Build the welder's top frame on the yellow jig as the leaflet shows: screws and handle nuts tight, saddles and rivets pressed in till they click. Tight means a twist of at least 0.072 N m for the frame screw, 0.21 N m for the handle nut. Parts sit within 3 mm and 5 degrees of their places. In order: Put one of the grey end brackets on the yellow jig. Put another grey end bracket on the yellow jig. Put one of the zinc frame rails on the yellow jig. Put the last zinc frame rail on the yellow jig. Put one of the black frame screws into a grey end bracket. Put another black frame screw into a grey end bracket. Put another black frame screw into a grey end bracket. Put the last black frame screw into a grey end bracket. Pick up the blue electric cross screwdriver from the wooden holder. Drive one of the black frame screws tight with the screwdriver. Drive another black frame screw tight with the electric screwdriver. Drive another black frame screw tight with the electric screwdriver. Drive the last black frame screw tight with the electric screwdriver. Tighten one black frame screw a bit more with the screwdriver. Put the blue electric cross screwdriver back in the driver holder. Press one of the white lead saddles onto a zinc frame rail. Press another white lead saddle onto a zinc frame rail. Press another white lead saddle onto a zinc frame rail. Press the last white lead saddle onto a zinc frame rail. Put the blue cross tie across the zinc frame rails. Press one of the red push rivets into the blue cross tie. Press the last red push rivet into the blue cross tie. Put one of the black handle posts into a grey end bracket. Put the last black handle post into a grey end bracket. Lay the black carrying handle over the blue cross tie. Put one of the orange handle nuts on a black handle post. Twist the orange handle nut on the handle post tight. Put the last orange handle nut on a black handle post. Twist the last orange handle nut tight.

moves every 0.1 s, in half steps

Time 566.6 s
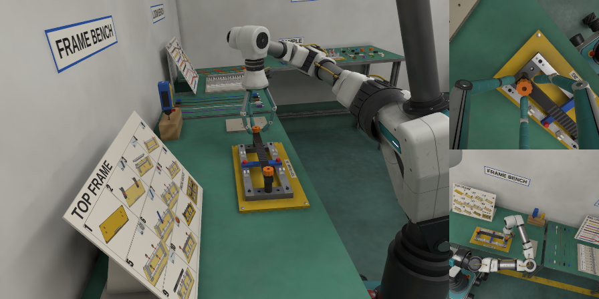C527 R517605493499600500537500407039t500474699i523513700m477513700e577563550

R502498497500368500500
R501498498500368500500
R501498498501370498500e503502502
R501496498502370501500
R502496497502370501500
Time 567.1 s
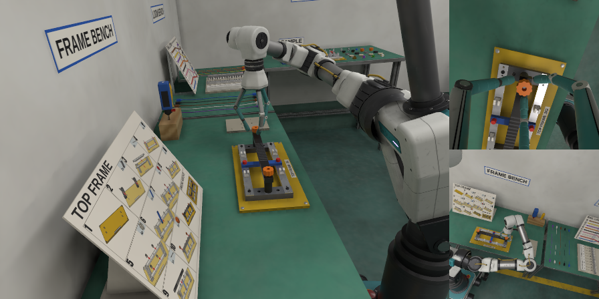C527 R516605493500600500598500483039t500474699i523513700m477513700e577563550

R502498497500370500500
R501498498500370500500
R501498498500370500500
R504496498500370500500e506500502
R502498497500370500500
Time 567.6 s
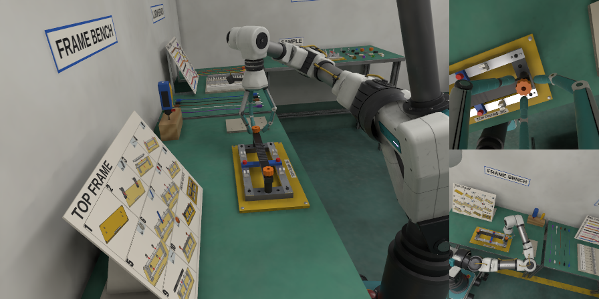C527 R516605493500600500568500574039t500474699i523513700m477513700e576564550

R502496497502370501500
R501498498500370500500
R501498498500368500500
R501498498500368500500
R501496498500370500500e503502502
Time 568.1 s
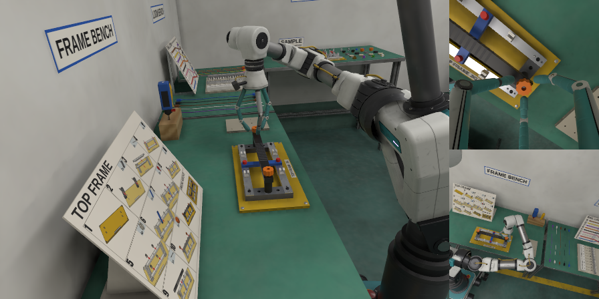C527 R516605492500600500473500596039t500474699i523513700m477513700e576565550

R502496497500370500500
R501496498500370500500
R502496497500370500500
R502498497500370500500
R502498497500370500500e504502501
